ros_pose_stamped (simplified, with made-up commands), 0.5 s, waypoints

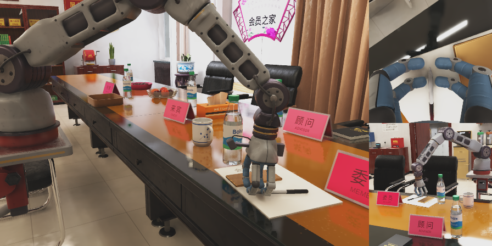R 776 -410 11, -10 5 -99, 48 88 0, 15, tips 18 -16 130, 18 15 129, -18 15 129, -18 -15 129. Camera 275 -944 373, 47 85 -24, 87 -49 -1
pose: {position: {x: 0.7756, y: -0.4096, z: 0.0112}, orientation: {x: -0.247, y: -0.968, z: -0.015, w: 0.053}}
gripper: {position: 0.0155}
thumb: {thumb_x: 0.0184, thumb_y: -0.0164, thumb_z: 0.1296}
index: {index_x: 0.0184, index_y: 0.0150, index_z: 0.1290}
middle: {middle_x: -0.0184, middle_y: 0.0150, middle_z: 0.1290}
ring: {ring_x: -0.0184, ring_y: -0.0150, ring_z: 0.1290}

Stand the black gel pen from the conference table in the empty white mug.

pose: {position: {x: 0.7757, y: -0.4095, z: 0.0008}, orientation: {x: -0.247, y: -0.968, z: -0.015, w: 0.052}}
gripper: {position: 0.0217}
thumb: {thumb_x: 0.0184, thumb_y: -0.0185, thumb_z: 0.1310}
index: {index_x: 0.0184, index_y: 0.0186, index_z: 0.1308}
middle: {middle_x: -0.0184, middle_y: 0.0186, middle_z: 0.1308}
ring: {ring_x: -0.0184, ring_y: -0.0186, ring_z: 0.1308}
